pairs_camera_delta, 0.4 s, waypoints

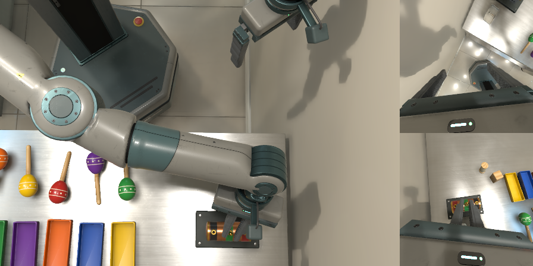R 72 223 821, -15 62 77, -96 -29 5, 16. L 129 -182 725, 0 17 99, -82 56 -10, 128. Camera 963, 0 -17 -99

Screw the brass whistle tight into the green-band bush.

R: position x=-1 y=-1 z=-1 rotation rx=+0.0 ry=-1.6 rz=-10.2 | L: position x=+0 y=+0 z=+0 rotation rx=+0.0 ry=+0.1 rz=+0.0
